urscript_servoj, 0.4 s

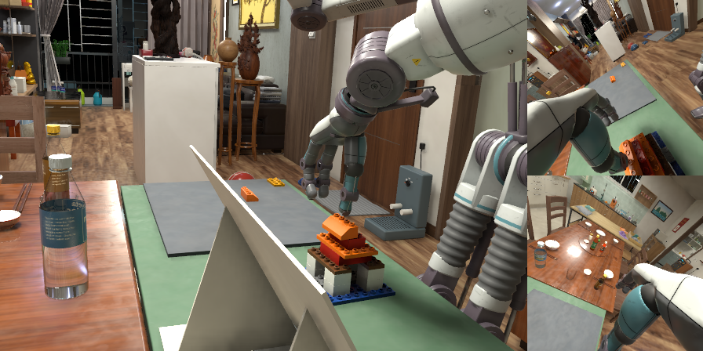R joints 74 47 -46 119 54 -101 53, 640 -188 514, 0 0 -100, 100 0 0, 119, tips 21 -14 152, 30 130 154, 6 130 155. L joints 96 69 -122 112 110 -30 -56, 499 278 150, 3 0 -100, -24 97 -1, 68, tips 21 -13 153, 33 -103 155, 8 -102 155. Torso joints 566. Camera 779 1088 398, -19 -95 -25, -98 18 5
servoj([1.2980, 0.8136, -0.8114, 2.0772, 0.9440, -1.7658, 0.9283]) # right
rq_move(0) # right
set_thumb([0.021, -0.014, 0.152]) # right
set_index([0.030, 0.130, 0.154]) # right
set_middle([0.006, 0.130, 0.155]) # right
servoj([1.6759, 1.2062, -2.1336, 1.9550, 1.9235, -0.5161, -0.9734]) # left
rq_move(108) # left
set_thumb([0.021, -0.013, 0.153]) # left
set_index([0.033, -0.103, 0.155]) # left
set_middle([0.008, -0.102, 0.155]) # left
set_torso([0.566])

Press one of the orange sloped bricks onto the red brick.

servoj([1.2965, 0.8143, -0.8109, 2.0746, 0.9447, -1.7629, 0.9264]) # right
servoj([1.6536, 1.1749, -2.1309, 1.9328, 1.9349, -0.5129, -0.9684]) # left
set_index([0.033, -0.102, 0.155]) # left
set_middle([0.009, -0.103, 0.155]) # left
